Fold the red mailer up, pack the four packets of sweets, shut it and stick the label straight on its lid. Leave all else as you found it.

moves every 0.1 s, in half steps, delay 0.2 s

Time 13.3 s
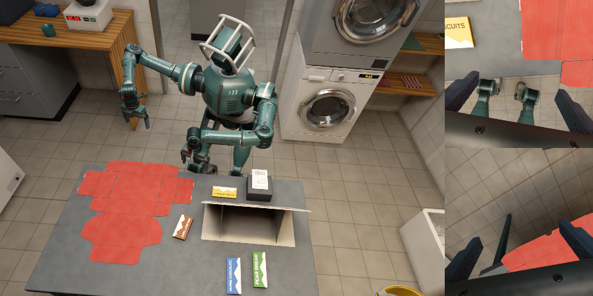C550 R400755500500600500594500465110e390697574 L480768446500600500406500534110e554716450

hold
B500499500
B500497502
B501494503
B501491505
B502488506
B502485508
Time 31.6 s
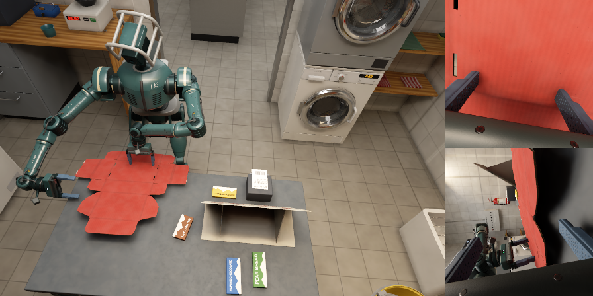C550 R345776415599514500486597479110e303747486 L405797466499597476400500505110e479730476

R585502493e507500492
R575500496500500500500e509498489
R569500496e512500489 L500502500
R545500497 L500488500
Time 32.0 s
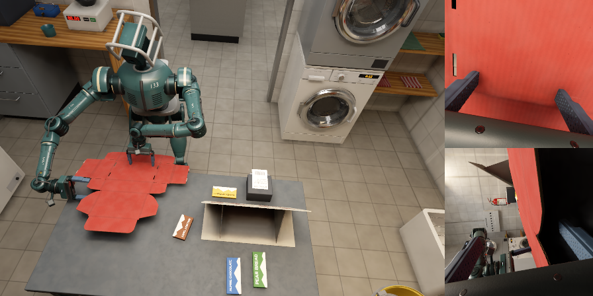C550 R363777414599514500486597479110e304748486 L405797466499597476400500505110e479730476

L500474497497500500500
L498464472483500501500
L496464446472500502500
L496480431465500501500
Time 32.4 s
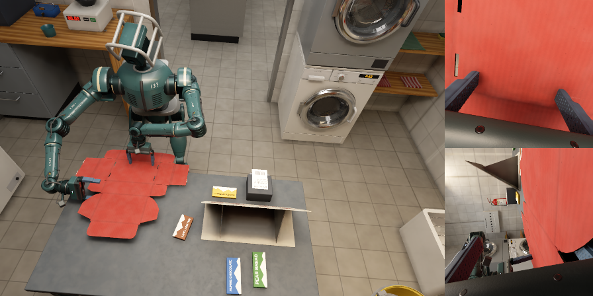C550 R373777413599514501486597479110e306748484 L405795466499597475400500505110e480729476

L495498432463500503500
L495508456469500502500
L499512483475500502500
L500516497477500502500
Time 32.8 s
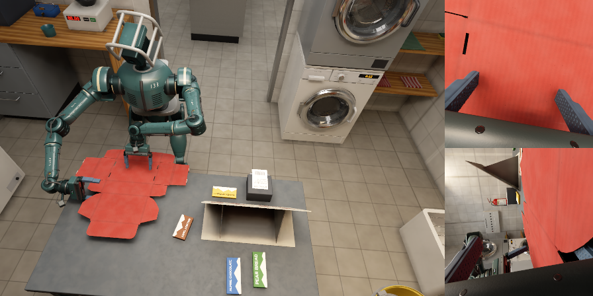C550 R372777413599514500486597479110e306748485 L405790453498588453400500505110e479726475

R500500500498500499486 L500518500480500502500
R499494507484498497500 L500520500487500502500
R497486516469496497474 L500524500
R496484520460494497500 L500524500
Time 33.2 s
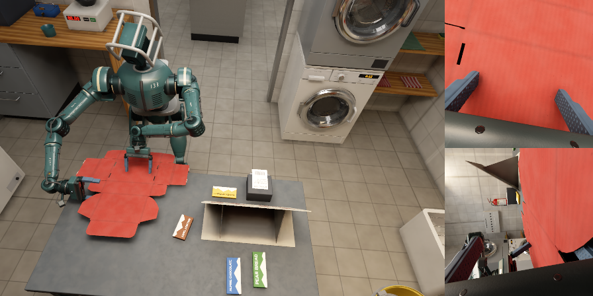C550 R372777413599514500487597479109e306748485 L405793451497579438400500505109e477728475

R497486519460494497478
R497488519462494499500 L500526500
R499484520462492499480
R499486520462494502500
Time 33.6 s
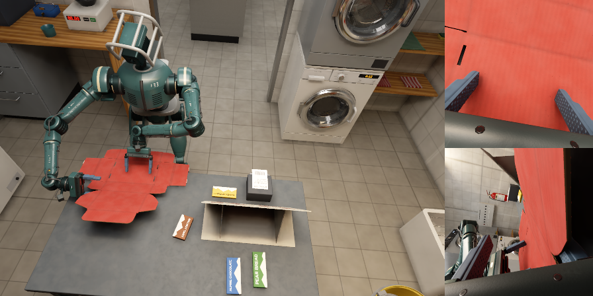C550 R372775417599512500490588454075e302749488 L405793451497576435400500505110e477729475

R498488517462494502480
R498490517462494502500
R500488518462494502481
R500490521461496503500
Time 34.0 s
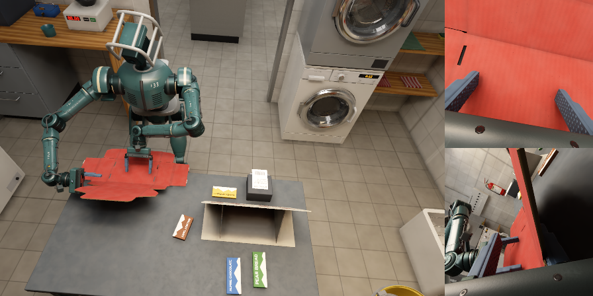C550 R372772422599512502492571430047e298749492 L405793451497576435400500505110e476729475

R500490521462496504481
R500494521462496504500
R500494518462496504480e480490520
R502496520461498503500
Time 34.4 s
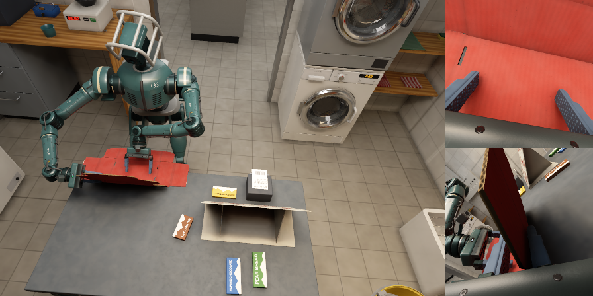C550 R372770426599515501494547412020e294749496 L405794450497576435400500505110e476729475

R502496520463498503500
R501498514479498500500
hold
R500500500
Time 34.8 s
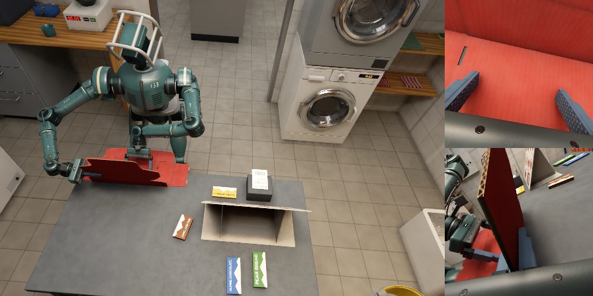C550 R372768430598517498494520402003e289748500 L405794450497576435400500505110e476729475

hold
R500500503500500500500
R502498520486500501500
R502498541472500502500
R504502554469500502500
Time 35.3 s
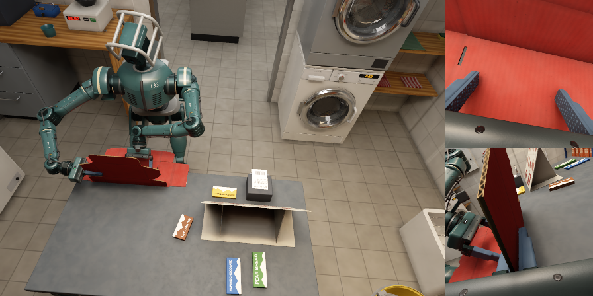C550 R372768431598517498495516401003e289748501 L405794450497576435400500505110e476729475

R504508556469500502500
R506514555473498503500
R505520552479498503500
R505524544
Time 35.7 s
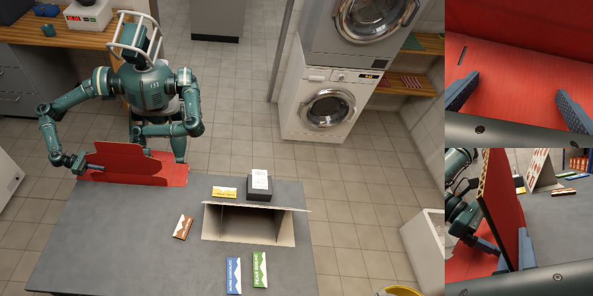C550 R372768441598517492493492401003e283747511 L405794451497576435400500505110e477729475

R504524535502498501500
R503522524
R504520517
R504516511
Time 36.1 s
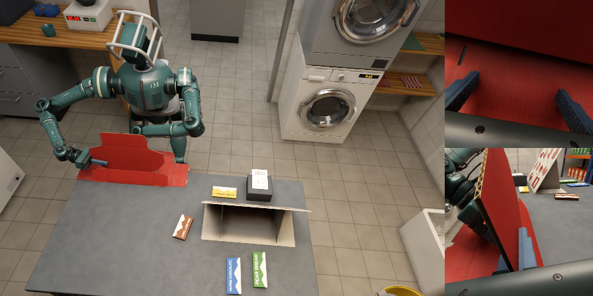C550 R372771449598516490493480402003e280746517 L405794451496576435400500506110e477729475

R502510504
R502500494
R502492483504498501500
R500484469502498501500
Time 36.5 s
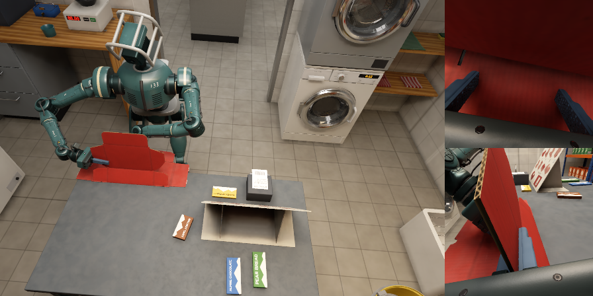C550 R372773451598516490494480402003e279746518 L405794451496576435400500506110e477729475

R500482457497500500500
R499486449494500500500
R497492445494500500500e520504462
R498500441503500500500
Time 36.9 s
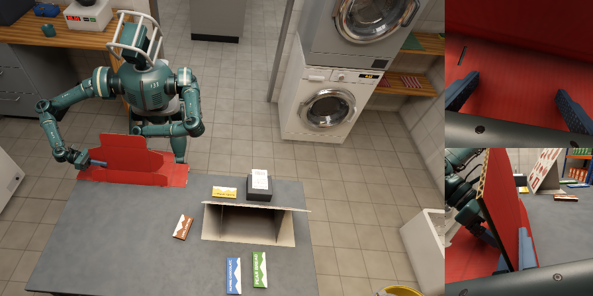C550 R372769445598517491495479402003e281747514 L405794451496576435400500506110e477729475

R498506441517502499500
R497508445544502498500
R497510448566502496500
R498512456573502494500
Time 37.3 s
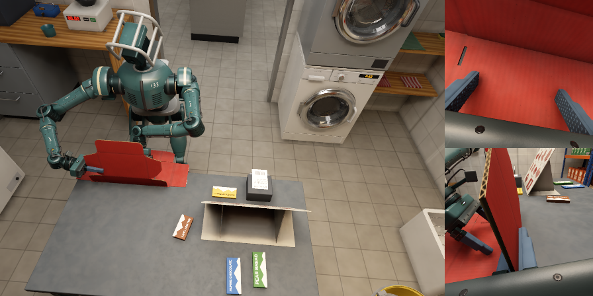C550 R372768434598517493495483402003e286748506 L405794451496576435400500506110e477729475

R499510467565502495523
R500508482539502497500
hold
hold
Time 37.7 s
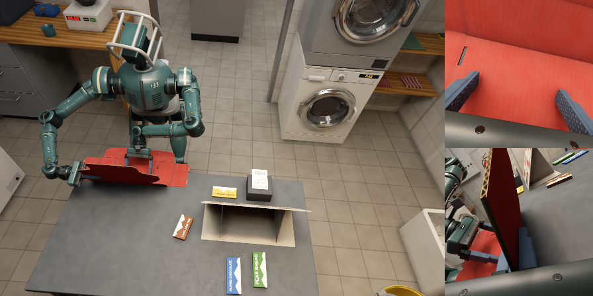C550 R371770426599517500495531405008e293749496 L405794451497576435400500505110e476729475

R493502499500500500505
R465502501501500498500
R433502501503500500500
R418502501503500500500
